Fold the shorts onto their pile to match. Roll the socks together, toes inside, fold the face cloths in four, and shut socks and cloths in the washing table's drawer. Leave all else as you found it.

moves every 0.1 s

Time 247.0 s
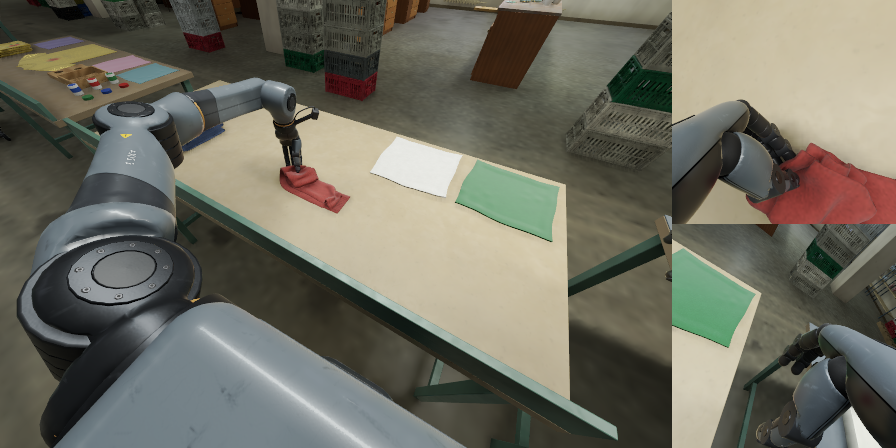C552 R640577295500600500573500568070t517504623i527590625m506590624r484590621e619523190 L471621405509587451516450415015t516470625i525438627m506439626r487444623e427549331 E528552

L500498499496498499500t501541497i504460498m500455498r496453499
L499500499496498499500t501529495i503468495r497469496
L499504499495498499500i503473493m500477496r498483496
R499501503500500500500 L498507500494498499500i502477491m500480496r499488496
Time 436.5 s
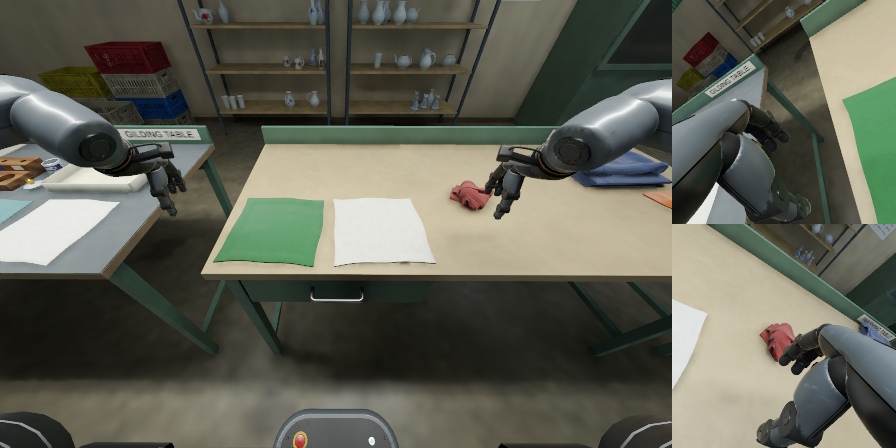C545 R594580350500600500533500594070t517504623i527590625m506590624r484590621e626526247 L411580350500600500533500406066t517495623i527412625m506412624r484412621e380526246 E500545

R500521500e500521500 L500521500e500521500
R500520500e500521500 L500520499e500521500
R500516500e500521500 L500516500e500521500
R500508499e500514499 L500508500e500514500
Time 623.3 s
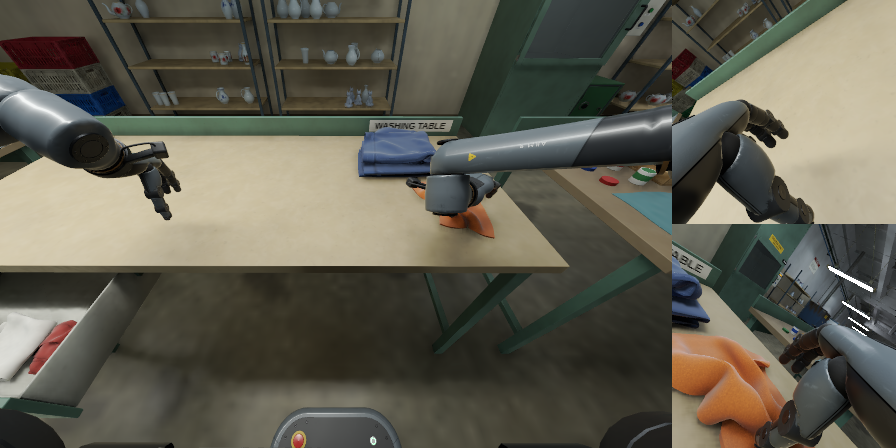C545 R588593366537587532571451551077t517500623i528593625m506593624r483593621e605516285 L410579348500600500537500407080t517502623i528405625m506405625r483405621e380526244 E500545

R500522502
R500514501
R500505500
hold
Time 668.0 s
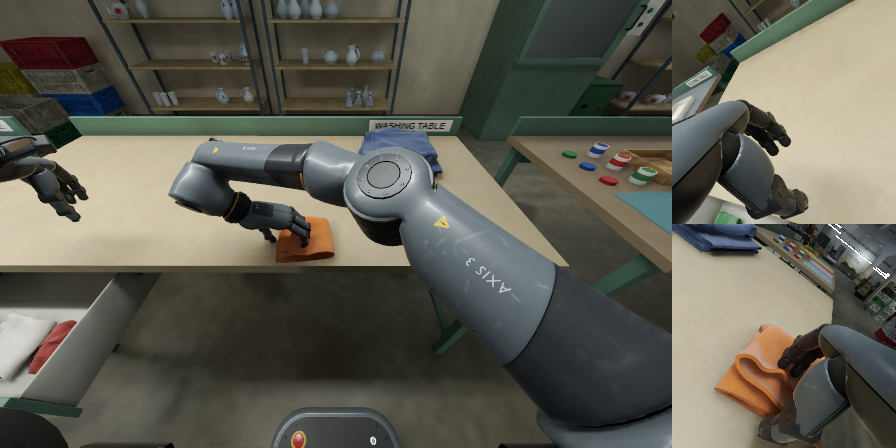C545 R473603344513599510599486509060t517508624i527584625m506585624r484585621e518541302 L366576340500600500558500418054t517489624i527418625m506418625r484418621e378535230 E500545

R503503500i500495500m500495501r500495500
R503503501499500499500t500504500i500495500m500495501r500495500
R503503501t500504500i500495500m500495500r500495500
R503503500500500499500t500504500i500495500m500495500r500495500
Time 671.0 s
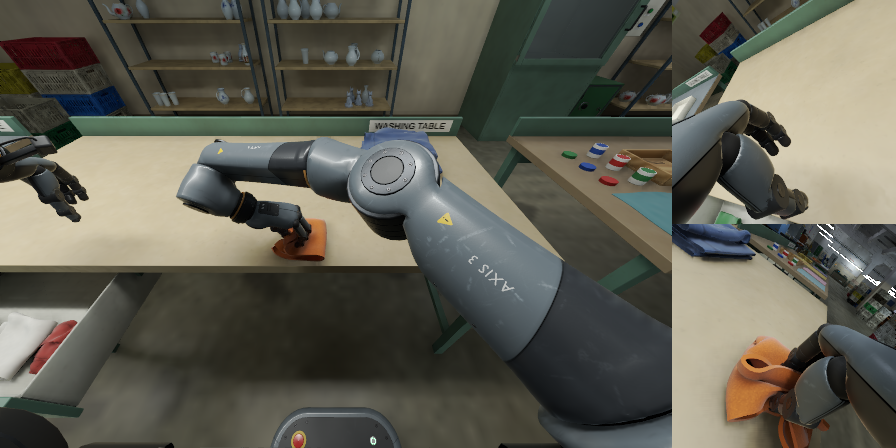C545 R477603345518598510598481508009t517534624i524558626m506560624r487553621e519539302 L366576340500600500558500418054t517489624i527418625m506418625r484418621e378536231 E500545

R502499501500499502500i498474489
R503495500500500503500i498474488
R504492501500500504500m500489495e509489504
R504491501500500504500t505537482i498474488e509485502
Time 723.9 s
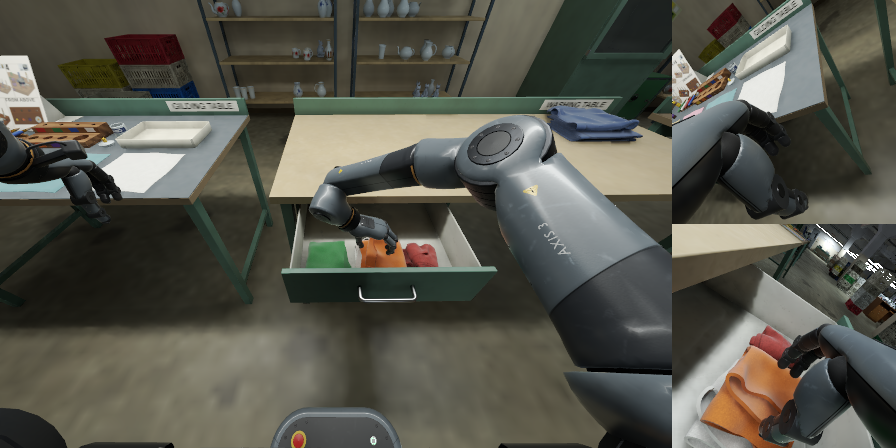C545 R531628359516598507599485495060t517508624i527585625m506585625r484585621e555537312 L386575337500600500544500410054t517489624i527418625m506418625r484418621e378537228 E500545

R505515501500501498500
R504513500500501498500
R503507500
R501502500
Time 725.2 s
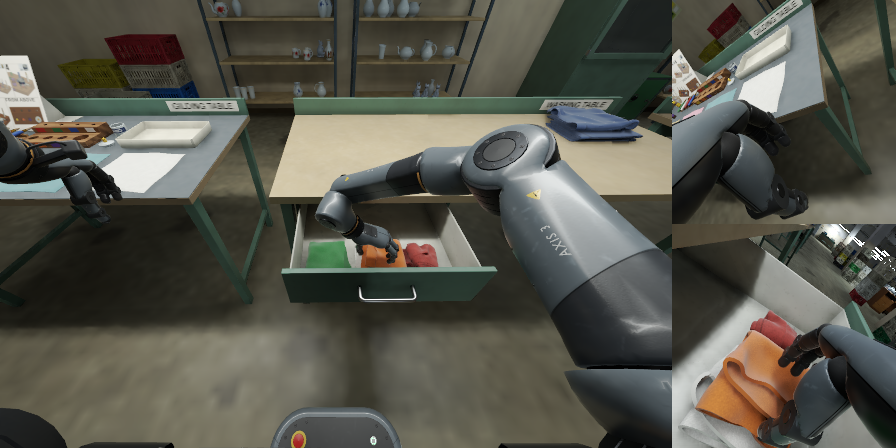C545 R532635356509599505599491493066t517506624i527588625m506588624r484588621e558539312 L386575337500600500544500410054t517489624i527418625m506418625r484418621e378537228 E500545

R499502495499500504500
R500504497499500504500
R500506499499500503500
R500507500499500503500
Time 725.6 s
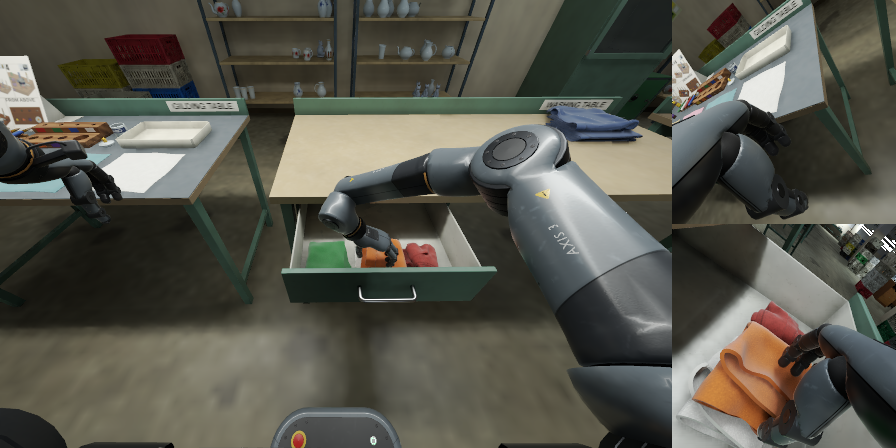C545 R531637355504600504600497493066t517506624i527588625m506588624r484588621e561540312 L386575337500600500544500410054t517489624i527418625m506418625r484418621e378537228 E500545

R501507500500500503500
R501506500500500503500
R501506500500500503500
hold
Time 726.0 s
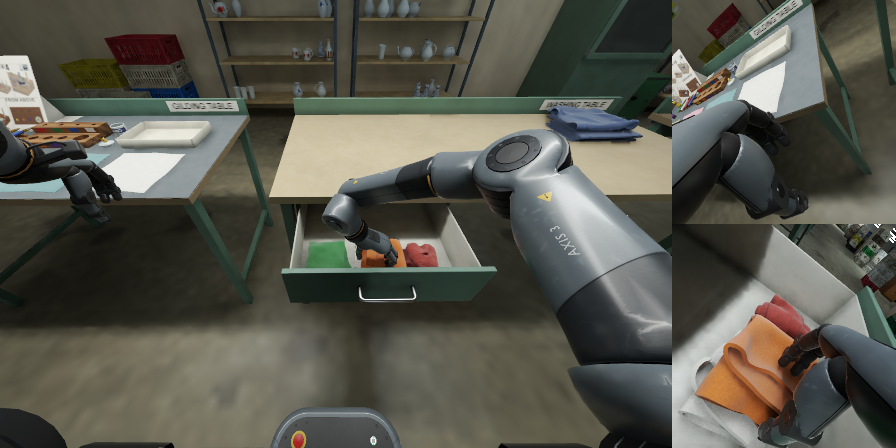C545 R531639355500600504600501493066t517506624i527588625m506588624r484588621e563541312 L386575337500600500544500410054t517489624i527418625m506418625r484418621e378537228 E500545

hold
hold
R501500500500500501500t500505500i500496500m500495500r500495500
R502500500
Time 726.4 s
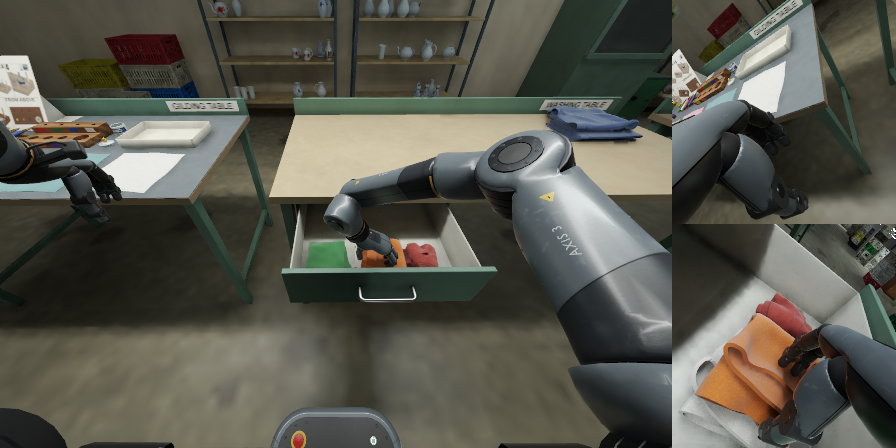C545 R532640355498600504600502493062t517508624i527586625m506585625r484585621e563541312 L386575337500600500544500410054t517489624i527418625m506418625r484418621e378537228 E500545

R503500499500500501500t500505500i500496500m500495500r500495500e502495499
R503500499t500505500i500496500m500495500r500495500
R503499500t500504500i500495500m500495500r500495500
R503499500t500504500m500495500r500495500
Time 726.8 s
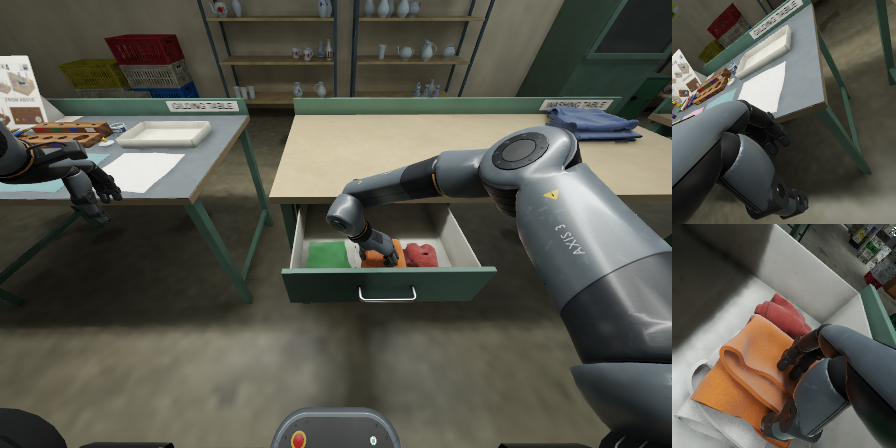C545 R533640355497600504600503493051t517513624i527581625m506580625r485579621e564540312 L386575337500600500544500410054t517489624i527418625m506418625r484418621e378537228 E500545

R503500500t500504500i500495500m500495500r500495500
R503500500t500504500i500495500m500495500r500495500
R503500500500500501500t500504500i499495500m500495500r500495500
R503499500500500502500t500504500i499494500m500495500r500495500
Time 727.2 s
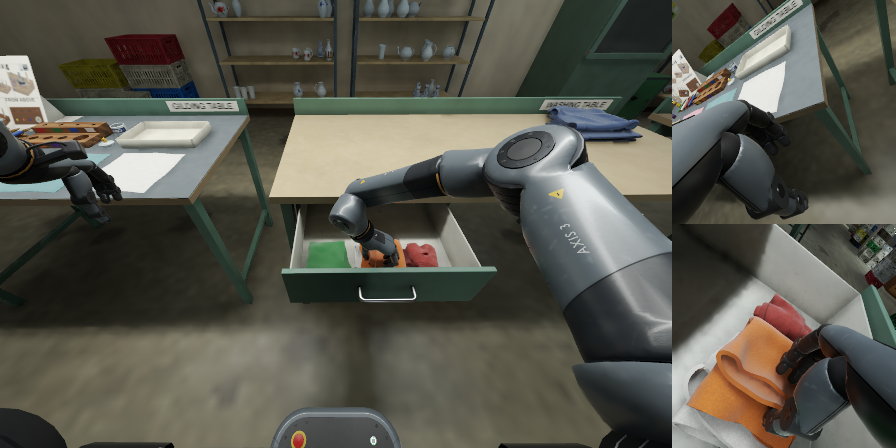C545 R534640355496600504600504493041t517518624i526575625m506574625r485573621e565539312 L386575337500600500544500410054t517489624i527418625m506418625r484418621e378537228 E500545

R503499499500500503500t500504500i499494500m500495500r500495500
R503499499500500504500t500504500i499494500m500495500r500495500
R503499500500500504500t500504500i499494500m500495500r500495500
R503499500500500504500t500504500i499494500m500495500r500495500
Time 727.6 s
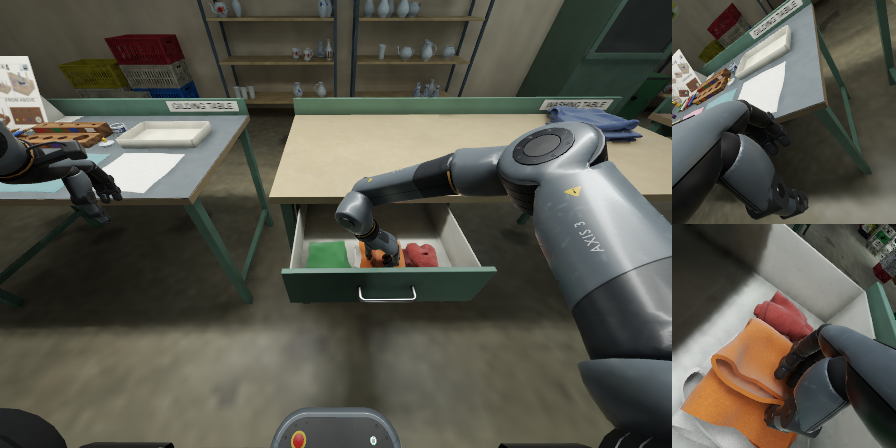C545 R535639355491599504599509493029t517522624i525567625m506568625r486567621e569538311 L386575337500600500544500410054t517489624i527418625m506418625r484418621e378537228 E500545

R504499500500500504500t500505500i499494500m500495500r500495500
R504499499500500504500t500505500i499493500m500495500r500495500
R503499499t500505500i499493500m500495500r500495500
R503499500500500501500t500505500i499493500m500494500r500495500
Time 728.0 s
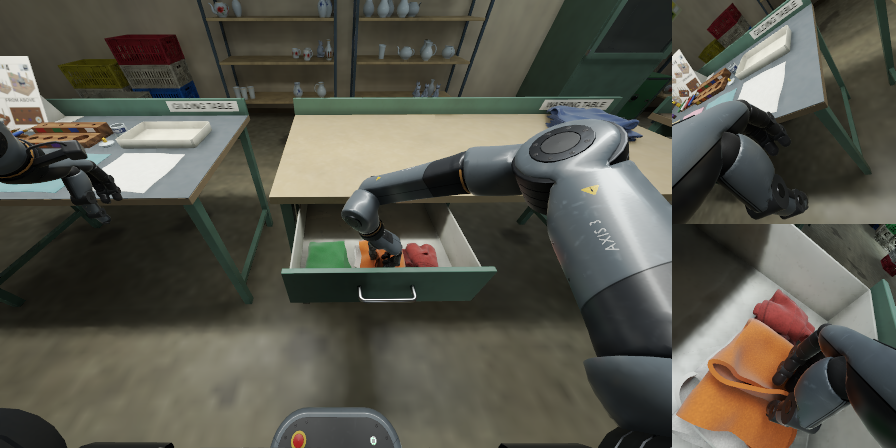C545 R537639354486599504599514493017t517527624i525559625m506562625r486561621e573537310 L386575337500600500544500410054t517489624i527418625m506418625r484418621e378537228 E500545

R503499500t500505500i499493500m500494500r500495500
R503499500t500505500i499493500m500494500r500495500
R503499500t500505500i499492499m500494500r500495500
R502499499500500499500t500506500i499493498m500494500r500495500
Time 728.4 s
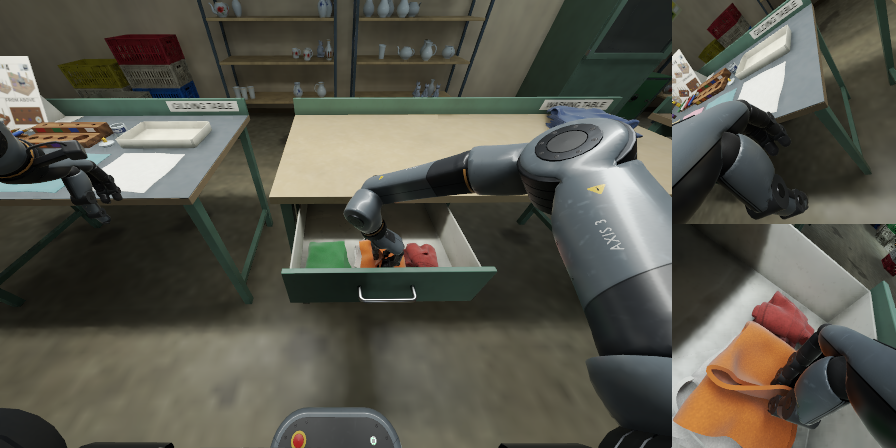C545 R538638354486599504599514493006t517531624i524553626m506555625r487555621e574537310 L386575337500600500544500410054t517489624i527418625m506418625r484418621e378537228 E500545

R501499499t500507499m500494499r500494500
Rt500503499i500497499m500493499r501494500
Rt501510497i499493498m500497498r500495500
Rt502524492i499485494m500494496
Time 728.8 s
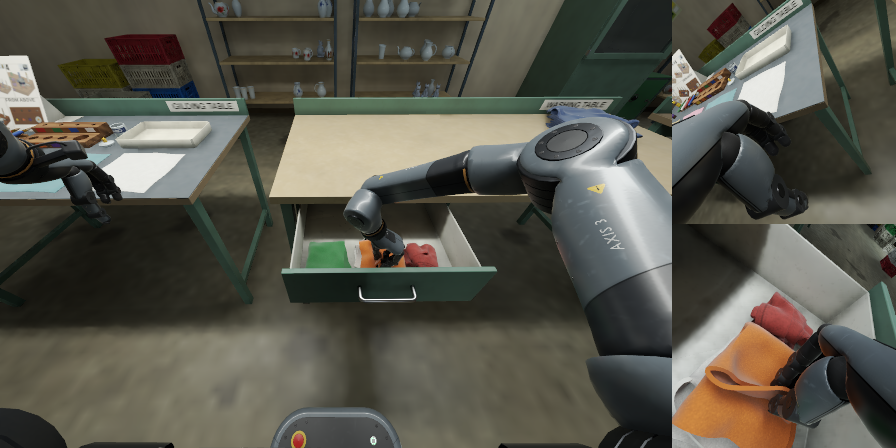C545 R538638354487599504599513493003t517532624i524552625m506551625r487549621e574536310 L386575337500600500544500410054t517489624i527418625m506418625r484418621e378537228 E500545

Rt504536484i498478490m500491494
Rt505538481i498476488m500490494
hold
Rt506537482
Rt506536483i498476489
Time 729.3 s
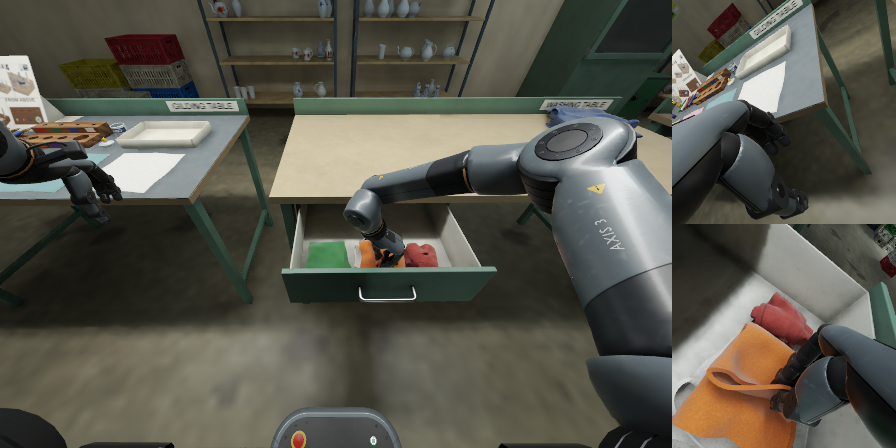C545 R538638354487599504599513493000t516535624i524552626m506551624r487548621e574536310 L386575337500600500544500410054t517489624i527418625m506418625r484418621e378537228 E500545

R501499500500500497500t504525489i499486493m500497497r500506500
R501499500500500494500t502503498i501506500m500510500r499512500
R500499500500500492500t501488500i502517499m500514500r498521500
R501499500499500492500t501484501i502518500m500518500r499515500
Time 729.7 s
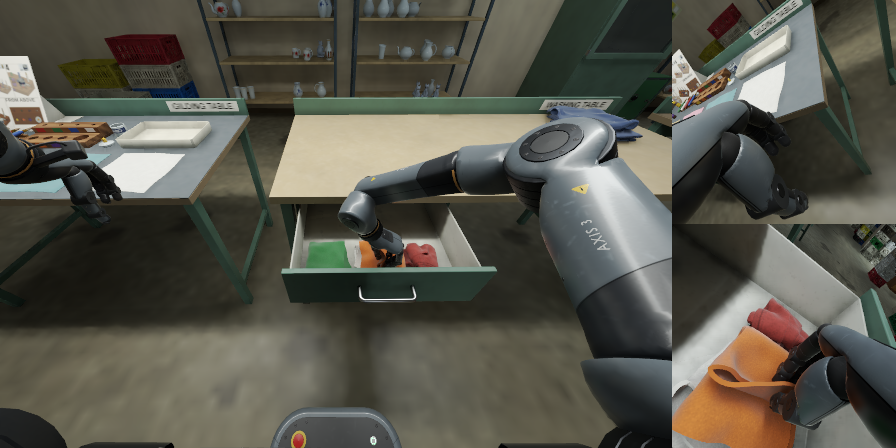C545 R539638354495600504600506493008t517535623i525559625m506560624r486560621e570537311 L386575337500600500544500410054t517489624i527418625m506418625r484418621e378537228 E500545

R501499499499500492500t500482501i502517498m500514500r499509499
R501500499500500493500t500493500i501507499m500507500r499506500
R502500499500500496500t500499500i500501500
R503500499r500503500
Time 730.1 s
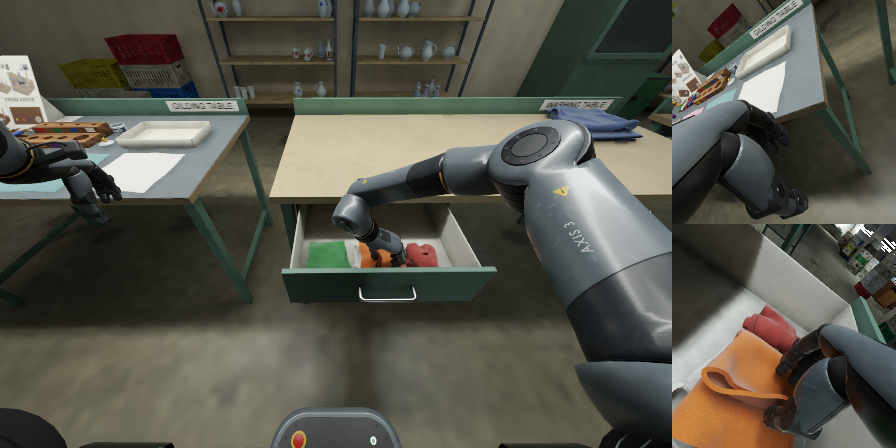C545 R539638354504600503600496493037t517520624i526573624m506573624r485571621e566538312 L386575337500600500544500410054t517489624i527418625m506418625r484418621e378537228 E500545

R504500500
R503501500i500499500
R503501500
R503501499500500501500
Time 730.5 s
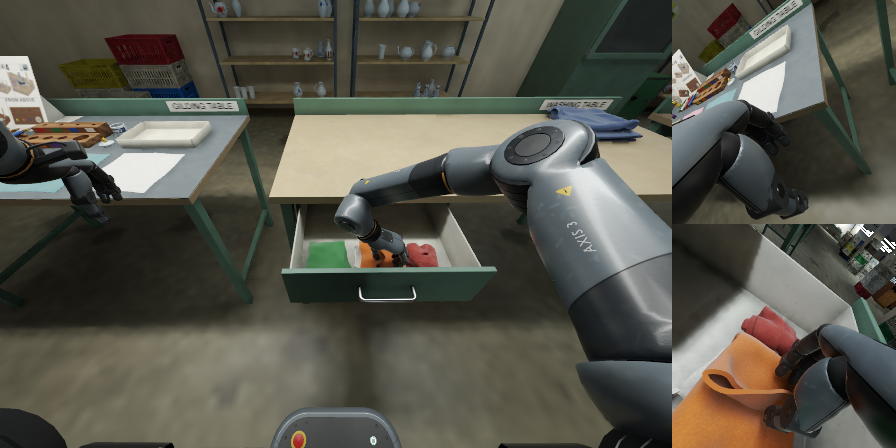C545 R541638354504600503600496493035t517521624i526572625m506572624r485572621e567538312 L386575337500600500544500410054t517489624i527418625m506418625r484418621e378537228 E500545

R503501499500500505500
R503503500501500510500
R504504500501500512500
R504504499501500512500
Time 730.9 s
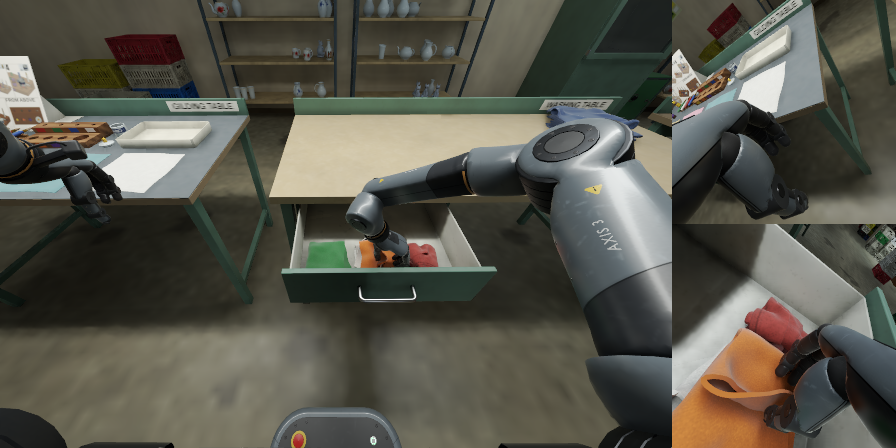C545 R542639354490599504599511493035t517521624i526572625m506572624r485572621e574537310 L386575337500600500544500410054t517489624i527418625m506418625r484418621e378537228 E500545

hold
R500500500500500502500
Rt499501500
hold
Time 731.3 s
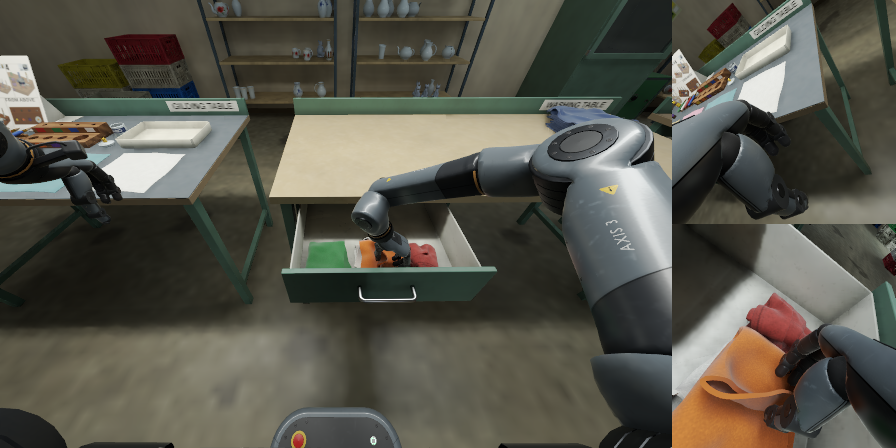C545 R542640354486599505599514493034t517521624i526572625m506572624r485572621e577536309 L386575337500600500544500410054t517489624i527418625m506418625r484418621e378537228 E500545

Rt500502500i500498500r500499500
R501500500t500506500i499494500m500496500r500495500
R502501500
R503501500t500505500i499494500m500496500r500495500
R502501499500500499500t500505500i499494500m500495500r500495500
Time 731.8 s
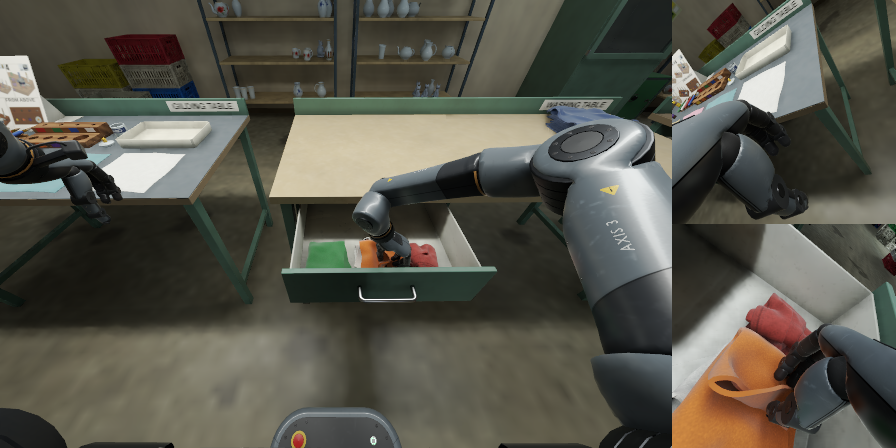C545 R543640354486599505599514493025t517526624i525567625m506569624r486568621e578536309 L386575337500600500544500410054t517489624i527418625m506418625r484418621e378537228 E500545

R502500500i499494500r500495500
R502500500500500499500t500505499i499493499m500495500r500495500
R502500500t500505499i499493499m500495500r500495500
R502500500t500505500i499494500m500495500r500495500
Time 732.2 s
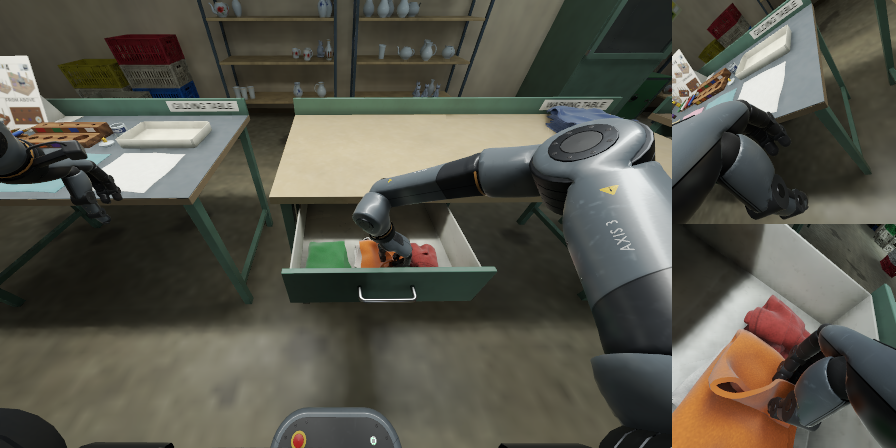C545 R544640354487599505599513493013t517531623i525559625m506563624r486561621e577536309 L386575337500600500544500410054t517489624i527418625m506418625r484418621e378537228 E500545

R502500500500500499500i500495500m500495500r500495500
R502501499t500504500i500495500m500495500r500495500
Rt500506500i499494500m500495500r500495500
R501500500t500507499i499494499m500495500r500495500
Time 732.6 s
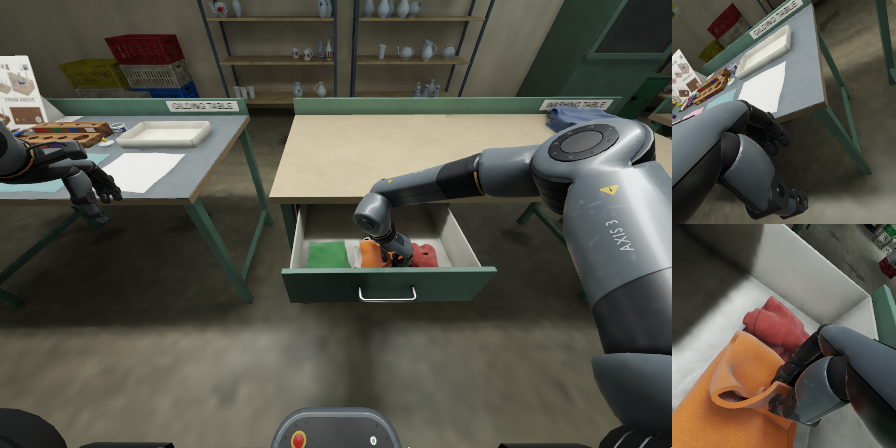C545 R544640353488599505599512493007t516533624i524554625m506558625r487556621e578536309 L386575337500600500544500410054t517489624i527418625m506418625r484418621e378537228 E500545

Rt501508499i499493498m500494499r500495500
Rt501504499m500494500r500495500
Ri500497499m500494499r500495500
Ri500498500m500493499
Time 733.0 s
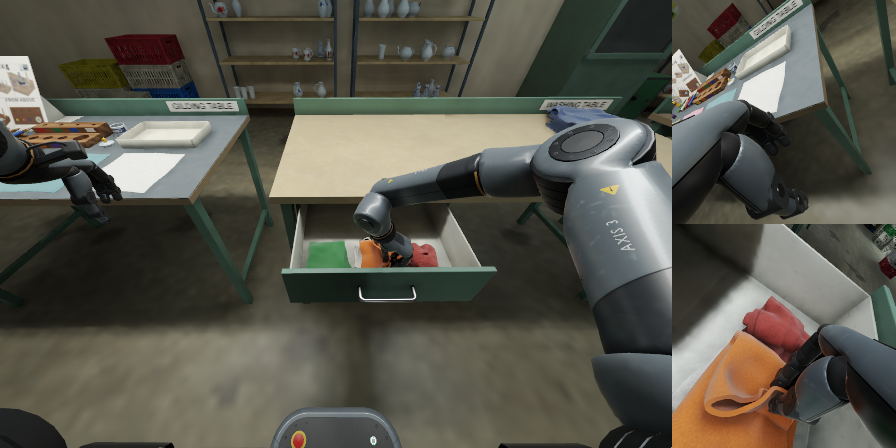C545 R544640353488599505599512493004t516532625i524552625m506554626r487549621e578536309 L386575337500600500544500410054t517489624i527418625m506418625r484418621e378537228 E500545

Rt502515496i500494498m500496497
Rt503529490i499486494m500492496
Rt506541481i498479490m500489493
Rt506542480i498479490m500487493
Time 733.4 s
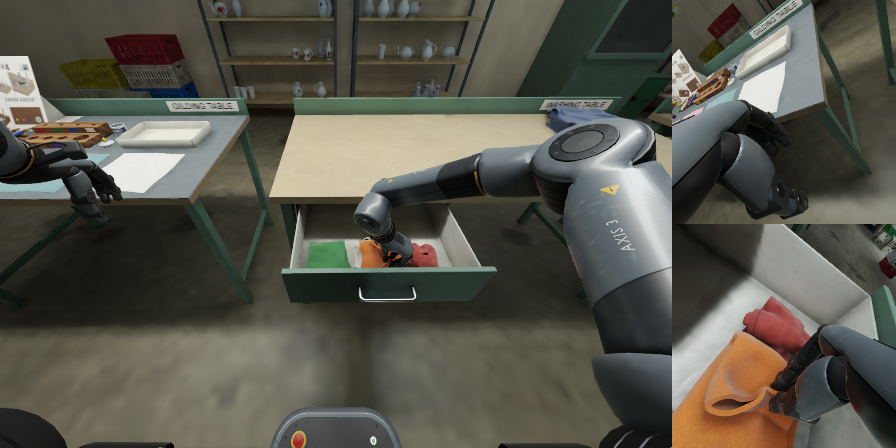C545 R544640353488599505599512493001t516534625i524549624m506554626r487547621e578536309 L386575337500600500544500410054t517489624i527418625m506418625r484418621e378537228 E500545

hold
Rm500486493
Rt506541480
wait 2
R499497500500500498500t506542479i498478489
R498493500
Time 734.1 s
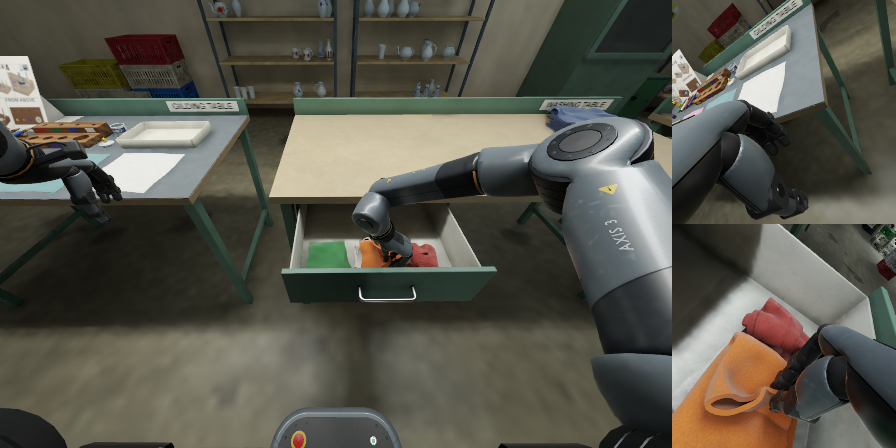C545 R544639353489599504599511493001t516534625i524550625m506554626r487547621e577536309 L386575337500600500544500410054t517489624i527418625m506418625r484418621e378537228 E500545

R496490500499500497500m500485492
R496489500499500497500
R495489501500500497500
R494490501500500496500
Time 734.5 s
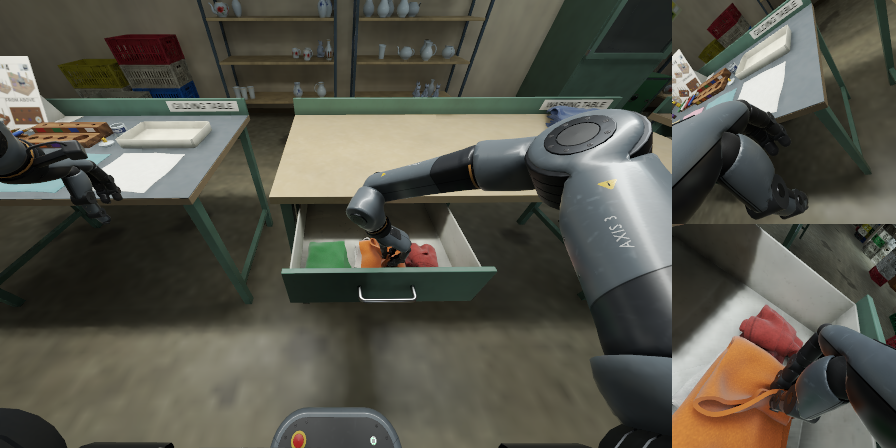C545 R542634354494600504600506493001t516535625i524550625m506555626r487547621e575534309 L386575337500600500544500410054t517489624i527418625m506418625r484418621e378537228 E500545

R493489501500500495500
R493489500500500495500
R492490500500500495500
R493492501499500494500
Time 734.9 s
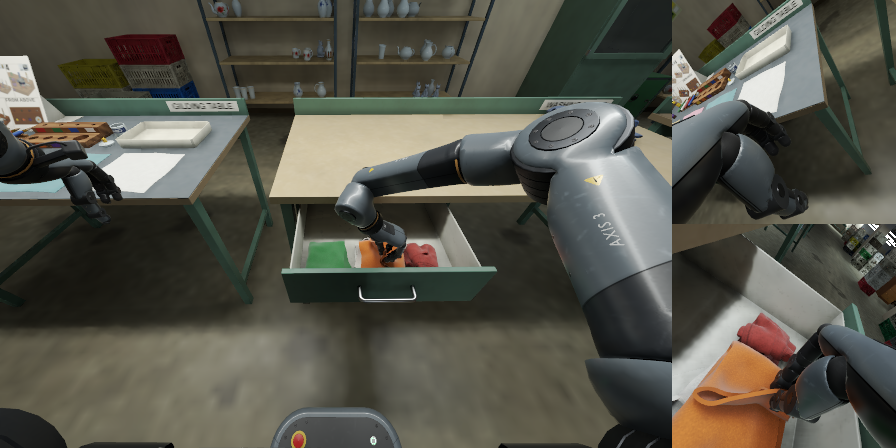C545 R539630354502600503600498493001t516535625i524550625m506555627r487547621e570533310 L386575337500600500544500410054t517489624i527418625m506418625r484418621e378537228 E500545

R493492501499500495500
R493493501500500496500
hold
hold
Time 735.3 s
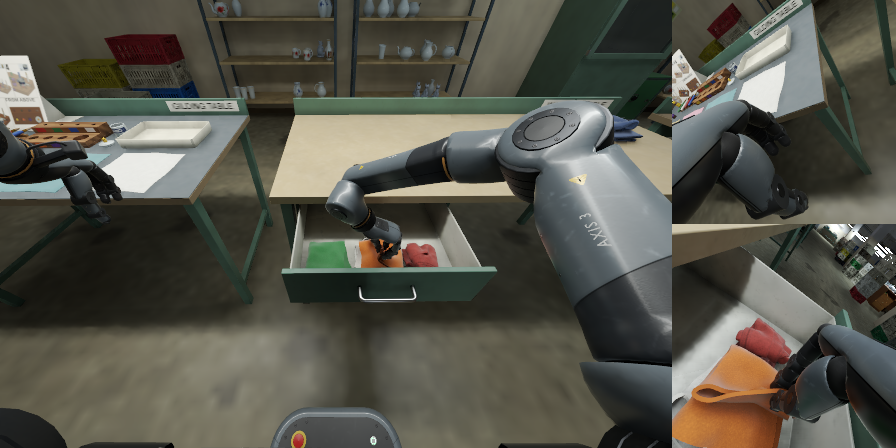C545 R537628354507600503600493493001t516535625i524550625m506555627r487547621e565533311 L386575337500600500544500410054t517489624i527418625m506418625r484418621e378537228 E500545

hold
hold
hold
R496500500500500498500
R492500500
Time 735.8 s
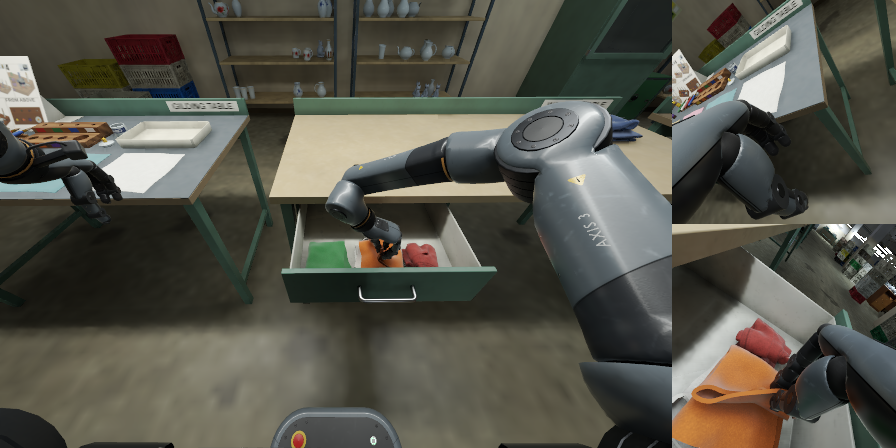C545 R537628354508600503599492493001t516535625i524550625m506555627r487547621e564533311 L386575337500600500544500410054t517489624i527418625m506418625r484418621e378537228 E500545

R490501500500500498500
R490501501500500497500
R489502501500499497500
R489503500500499497500
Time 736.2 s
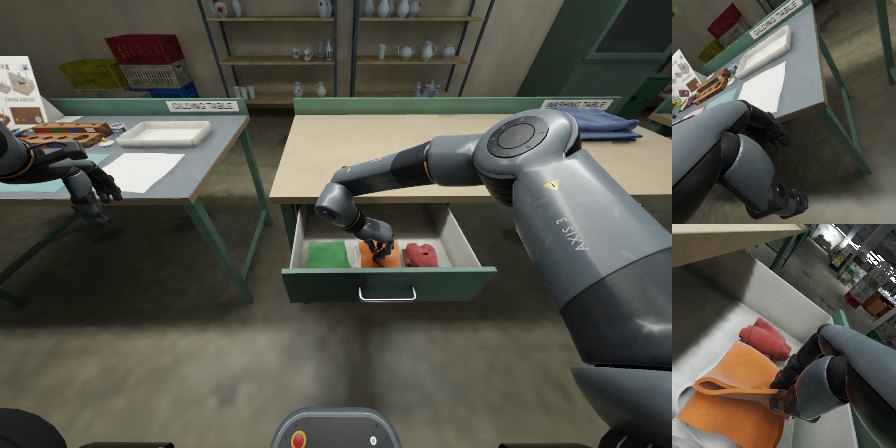C545 R533628354511599503599489493001t516535625i524550625m506555627r487547621e559535312 L386575337500600500544500410054t517489624i527418625m506418625r484418621e378537228 E500545

R490503500500500497500
R490504501500500498500
R491505501500500499500
R491506500500500499500
